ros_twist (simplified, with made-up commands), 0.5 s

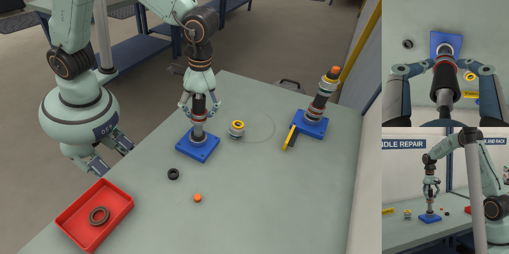R 473 24 166, 0 0 -100, 46 89 0, 52, tips 0 -34 145, 28 18 146, -30 17 146. Base. Camera 708 -458 597, -35 64 -68, 88 48 0

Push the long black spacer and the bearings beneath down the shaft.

twist: {linear: {x: 0.000, y: -0.001, z: 0.022}, angular: {x: 0.00, y: 0.00, z: 0.00}}
gripper: {position: 0.058}
thumb: {thumb_x: 0.000, thumb_y: -0.005, thumb_z: 0.002}
index: {index_x: 0.007, index_y: 0.002, index_z: 0.001}
middle: {middle_x: -0.005, middle_y: 0.004, middle_z: 0.000}
cmd_vel: {linear: {x: 0.000, y: 0.000}, angular: {z: 0.000}}
